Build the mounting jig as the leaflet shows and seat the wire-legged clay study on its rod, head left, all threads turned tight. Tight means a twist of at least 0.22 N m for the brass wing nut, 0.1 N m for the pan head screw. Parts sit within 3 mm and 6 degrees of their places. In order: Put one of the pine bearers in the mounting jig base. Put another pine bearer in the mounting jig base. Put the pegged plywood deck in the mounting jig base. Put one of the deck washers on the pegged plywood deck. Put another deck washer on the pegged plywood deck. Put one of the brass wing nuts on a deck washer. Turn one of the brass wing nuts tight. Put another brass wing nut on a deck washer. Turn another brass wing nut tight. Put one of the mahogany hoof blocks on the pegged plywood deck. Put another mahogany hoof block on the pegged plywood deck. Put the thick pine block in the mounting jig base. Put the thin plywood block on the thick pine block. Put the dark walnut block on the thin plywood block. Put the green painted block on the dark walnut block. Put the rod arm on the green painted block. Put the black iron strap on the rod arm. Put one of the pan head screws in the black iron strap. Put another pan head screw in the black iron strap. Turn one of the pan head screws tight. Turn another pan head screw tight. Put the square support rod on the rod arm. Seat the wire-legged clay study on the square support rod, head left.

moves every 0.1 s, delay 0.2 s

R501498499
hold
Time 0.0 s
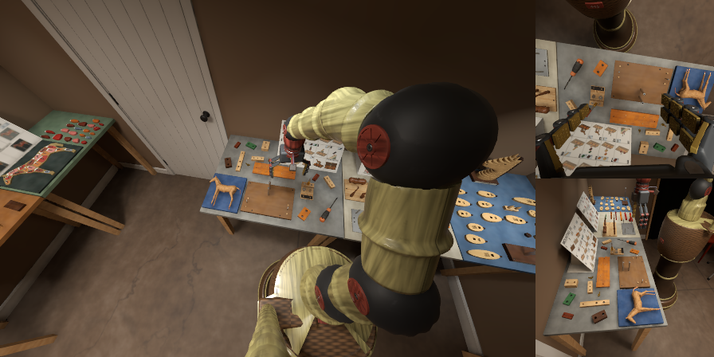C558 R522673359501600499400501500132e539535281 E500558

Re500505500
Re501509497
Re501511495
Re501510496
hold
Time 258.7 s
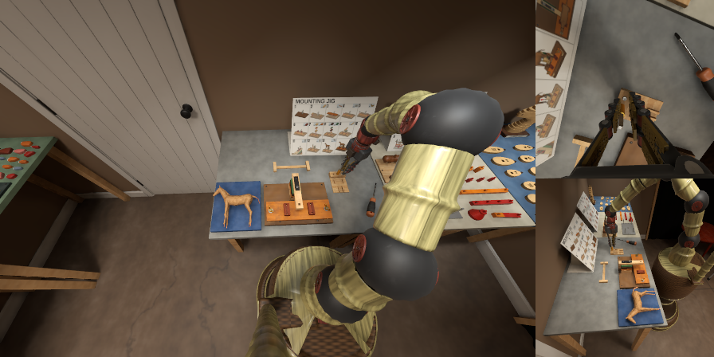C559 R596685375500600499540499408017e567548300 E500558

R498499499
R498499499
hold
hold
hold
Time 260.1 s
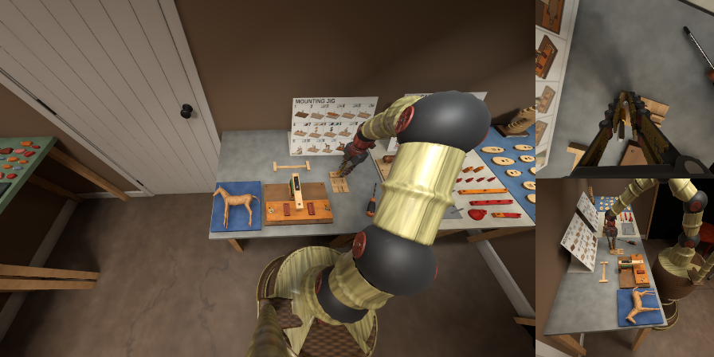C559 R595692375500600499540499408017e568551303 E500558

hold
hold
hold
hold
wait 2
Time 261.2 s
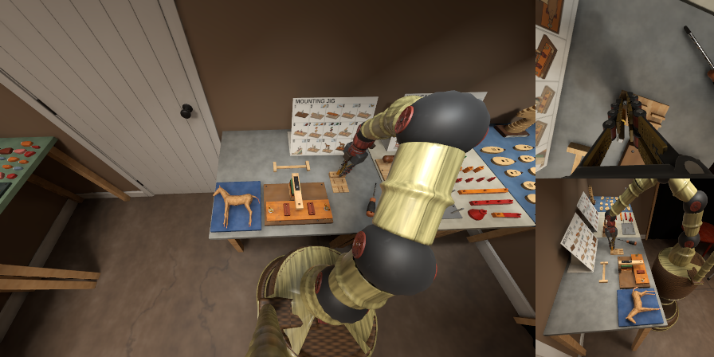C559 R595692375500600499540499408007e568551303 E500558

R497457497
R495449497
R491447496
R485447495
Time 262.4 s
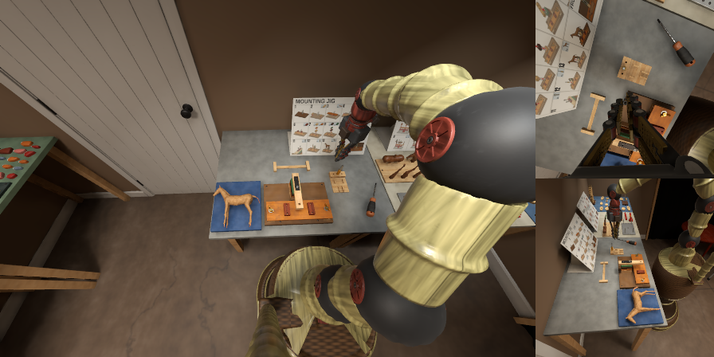C558 R570649367501600500540499408007e551532274 E500558

R449508482
R449509482
R451510482
R455514484
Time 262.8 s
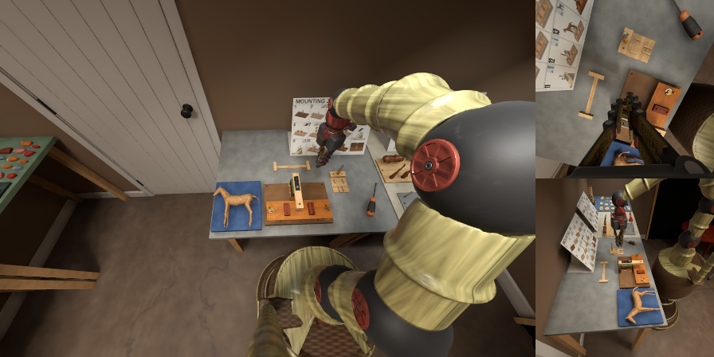C558 R549653360501600499540499408007e546531268 E500558

R461517486
R474517490
R487515494
R496509498500500501500
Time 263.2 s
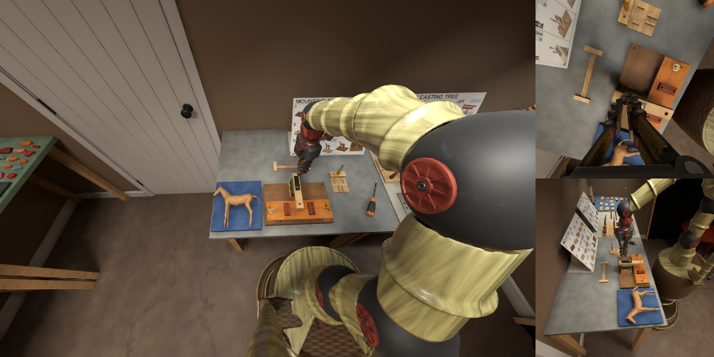C558 R531660353501600499540499408007e543532268 E500558

R500504499
hold
hold
hold
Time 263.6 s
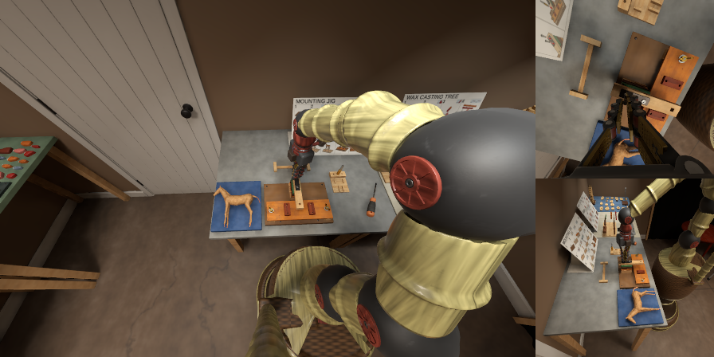C558 R529663353501600499540499408007e543533269 E500558

hold
hold
R502498499
hold
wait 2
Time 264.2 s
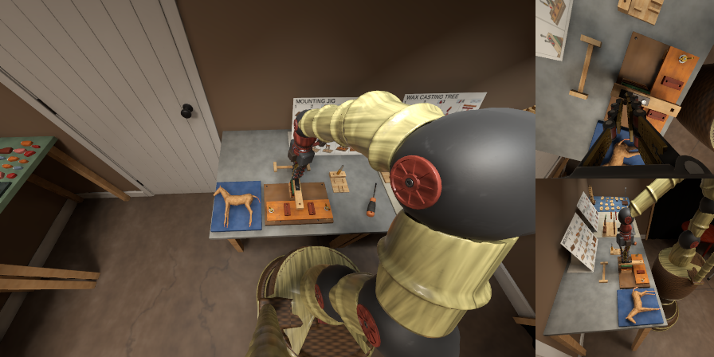C558 R530663353501600499540499408007e543532269 E500558

R502499499
R504500500
R505501500
R505502500
R505502500
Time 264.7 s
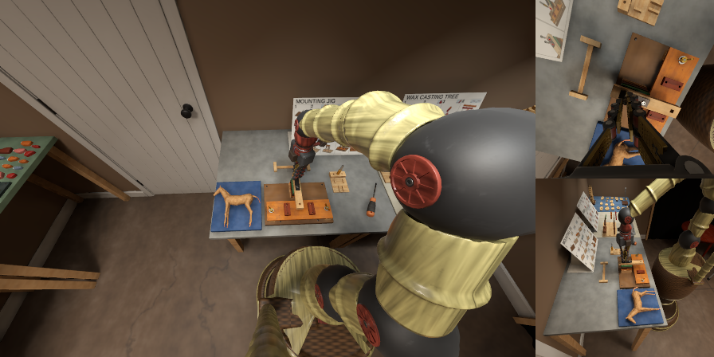C558 R531663353501600499540499408007e543533269 E500558

R503503499
R502503499
R501503499
R501503499
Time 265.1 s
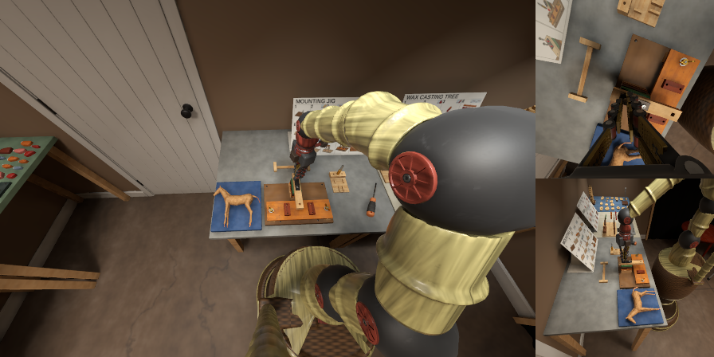C558 R532665354501600499540499408007e543533270 E500558

R501503499
R501503499
R501503499
R501502499
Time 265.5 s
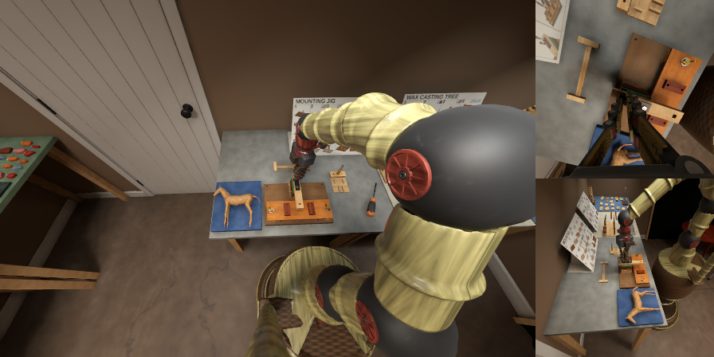C558 R532667354501600499540499408007e543533271 E500558

hold
R502499499
hold
hold
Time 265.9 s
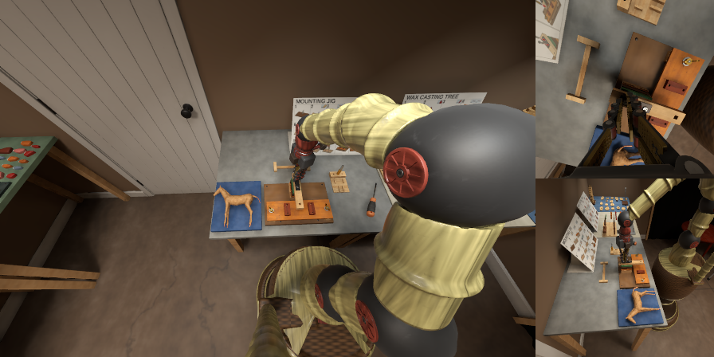C558 R532668354501600499540499408007e543534272 E500558

R502499499500522500500
R502499499500544500500
R502499499500554500500
R502499499500555500500
R502499499500555500500
